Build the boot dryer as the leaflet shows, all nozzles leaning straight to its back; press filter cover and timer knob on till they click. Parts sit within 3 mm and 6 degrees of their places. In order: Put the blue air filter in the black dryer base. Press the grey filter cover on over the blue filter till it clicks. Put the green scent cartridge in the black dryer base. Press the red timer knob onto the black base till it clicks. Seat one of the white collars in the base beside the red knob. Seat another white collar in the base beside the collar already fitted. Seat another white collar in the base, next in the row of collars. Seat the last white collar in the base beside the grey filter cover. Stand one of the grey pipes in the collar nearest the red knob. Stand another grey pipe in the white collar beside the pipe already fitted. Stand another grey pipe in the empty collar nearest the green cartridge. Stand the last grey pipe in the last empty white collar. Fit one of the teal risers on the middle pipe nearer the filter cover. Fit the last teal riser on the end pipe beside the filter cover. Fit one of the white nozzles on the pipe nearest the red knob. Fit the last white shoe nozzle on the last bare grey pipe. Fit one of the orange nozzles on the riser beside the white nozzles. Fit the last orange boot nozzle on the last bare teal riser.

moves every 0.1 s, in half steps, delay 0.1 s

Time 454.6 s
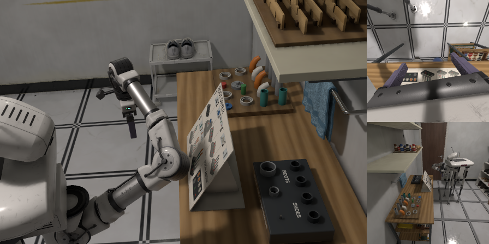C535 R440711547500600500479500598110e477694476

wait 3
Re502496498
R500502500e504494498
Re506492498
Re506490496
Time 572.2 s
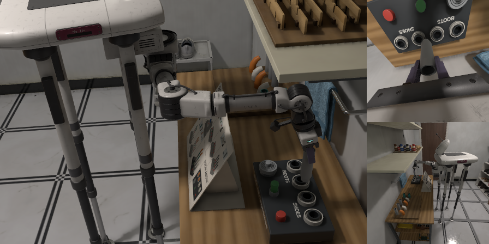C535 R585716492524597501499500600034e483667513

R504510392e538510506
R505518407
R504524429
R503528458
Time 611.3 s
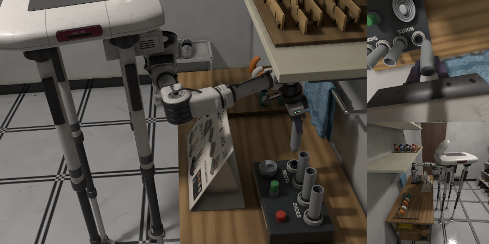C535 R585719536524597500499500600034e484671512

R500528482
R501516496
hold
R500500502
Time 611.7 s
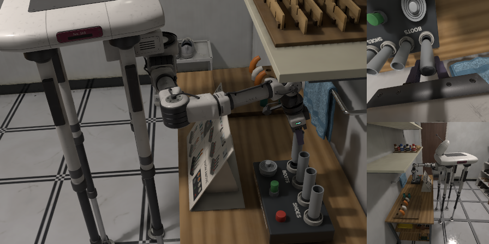C535 R585724530524597499499501600034e483673512

hold
hold
R500504500502500500500
R502508500502500502500
R502514500
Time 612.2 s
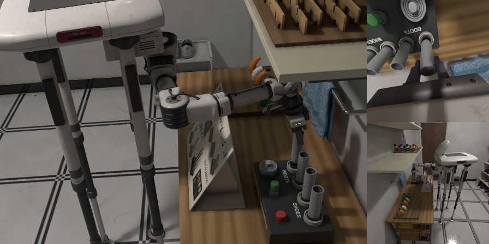C535 R585725530523597500499500600034e483674512

R500520500
R500524500
R500524500
R500524500
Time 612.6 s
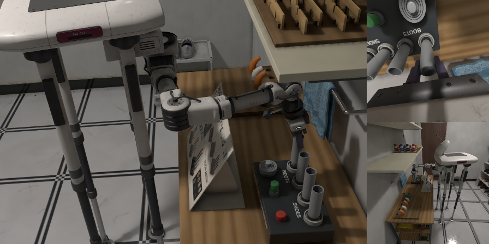C535 R585729530523597500499500600034e483676512

R500522500
R500514500
hold
hold
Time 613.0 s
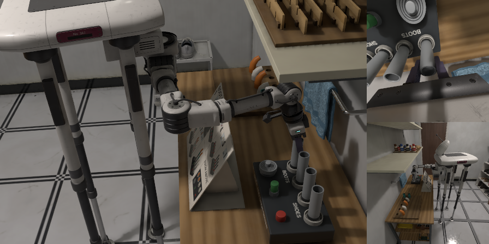C535 R585732531523597500499500600034e483678512

R500500500502500500513
R500498500
hold
hold
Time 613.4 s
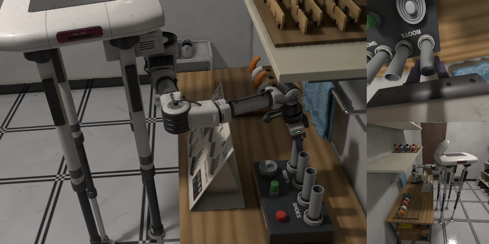C535 R585732530523597501499499600034e483678512

hold
hold
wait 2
R500478500
R500456500e502470500
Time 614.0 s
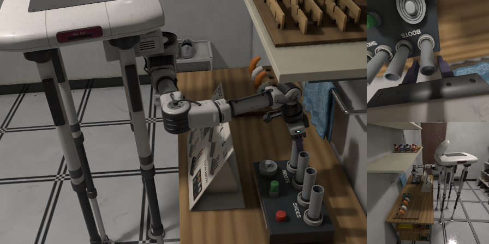C535 R585731530523597501499499600047e483678512

R500442500
R499444506
R499458524500500502500
R497472549
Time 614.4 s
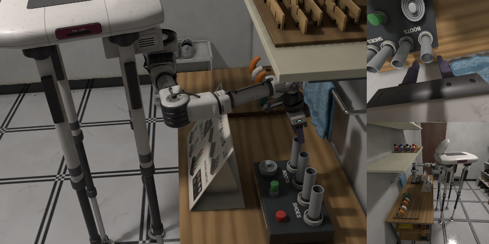C535 R585719533522597501499500600047e484671512

R495488577499500504500e521480507
R492502599e529484509
R491512611501500506500e541490511
R491516611501500506506e546494512
